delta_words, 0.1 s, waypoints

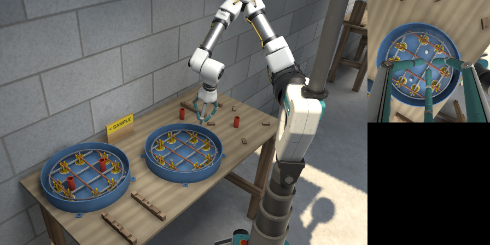R 115 881 1278, -8 97 22, 72 20 -66, 21, tips 0 -17 199, 14 8 199, -15 8 200. Base. Camera 1073, 2 57 82, 100 -4 0

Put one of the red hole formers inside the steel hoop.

R right 12 up 50 away 122 tipaway 10 cw 4 tipleft 1t500500500i500500500m501500500 B500500500
